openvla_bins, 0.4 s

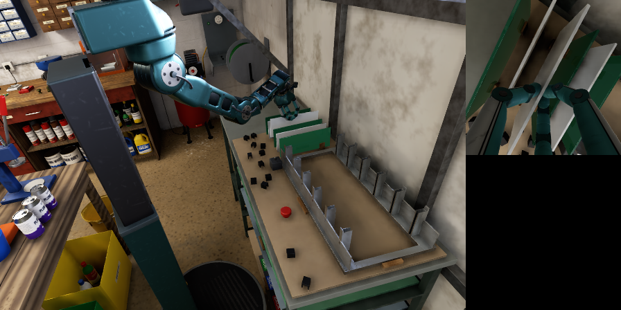R 279 -180 1306, 43 71 56, 18 54 -82, 0, tips 0 -12 152, 5 3 149, -4 3 151. Base. Camera 766, -14 -81 -57

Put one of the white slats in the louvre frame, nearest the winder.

123 88 85 128 128 128 107 128 128 128 128 128 128 128 128 128 128 128 128
